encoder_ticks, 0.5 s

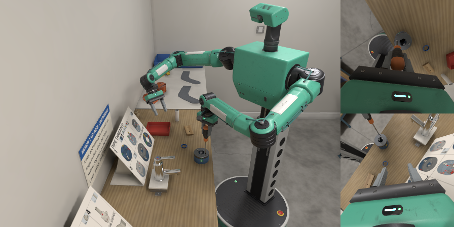R joints 50 74 -55 102 112 -75 -71, 522 -376 1123, 0 58 -82, 100 1 0, 60. L joints 75 6 -93 107 -106 90 109, 411 -97 1063, 1 0 -100, 14 -99 0, 29. Torso joints 821. Base. Camera 1274 736 1899, -51 -69 -51, -79 61 -4
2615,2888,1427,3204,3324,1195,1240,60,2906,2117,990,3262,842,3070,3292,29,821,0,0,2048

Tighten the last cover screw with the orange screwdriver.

2616,2888,1427,3203,3324,1194,1240,60,2923,2120,970,3264,852,3046,3057,0,821,0,0,2048
